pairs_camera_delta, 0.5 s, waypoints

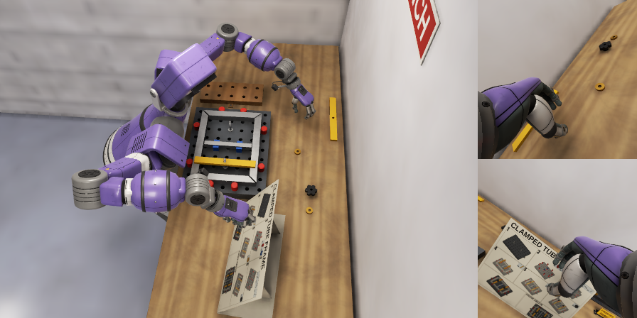R -6 192 1331, 2 57 82, 99 7 -8, 40, tips 15 19 124, 24 75 126, 7 75 126, -10 41 66. L 278 -203 1873, 5 59 81, -82 -44 37, 40, tips 15 -19 124, 23 -75 126, 6 -75 126, -10 -40 66. Base. Camera 1529, -2 -57 -82

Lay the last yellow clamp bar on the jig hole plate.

R: position x=+0 y=+0 z=+0 grip=-1 thumb thumb_x=+0 thumb_y=+0 thumb_z=+0 middle middle_x=+0 middle_y=+0 middle_z=+0 ring ring_x=+0 ring_y=+0 ring_z=+0 | L: position x=+153 y=-14 z=+63 rotation rx=-1.3 ry=-15.0 rz=-24.6 grip=-1 thumb thumb_x=+0 thumb_y=-1 thumb_z=+0 index index_x=+1 index_y=+0 index_z=+0 middle middle_x=+0 middle_y=+0 middle_z=+0 ring ring_x=+0 ring_y=+0 ring_z=+0 | base forward=+0 left=+0 turn_left=+0.0
